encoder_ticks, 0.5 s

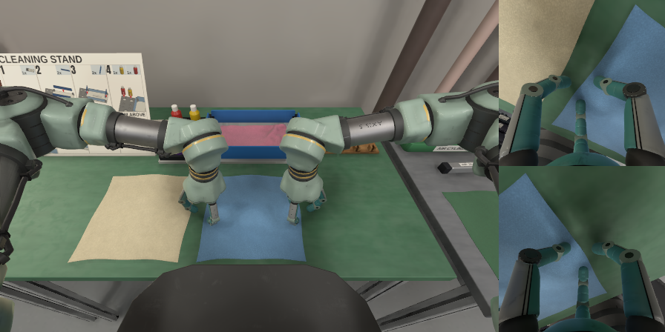R joints 93 29 -108 117 -125 97 28, 417 -131 17, 0 -12 -99, -86 -51 6, 42, tips 0 -28 146, 23 13 146, -27 19 146. L joints 90 27 -104 116 -128 101 30, 415 113 17, 1 12 -99, 88 -48 -5, 42, tips 0 29 147, 24 -14 146, -25 -17 146. Torso joints 350. Base. Head 0 48. Camera 103 0 533, 67 0 -75, 0 -100 0
3104,2377,821,3375,621,3155,2363,42,0,-28,146,23,13,146,-27,19,146,3076,2352,860,3367,594,3197,2389,42,0,29,147,24,-14,146,-25,-17,146,350,0,0,2048,2047,2594

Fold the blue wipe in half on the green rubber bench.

3099,2368,819,3371,616,3155,2370,33,0,-21,147,15,9,146,-29,17,146,3070,2343,858,3361,594,3197,2390,34,0,30,147,18,-10,146,-21,-12,146,349,0,0,2048,2048,2594
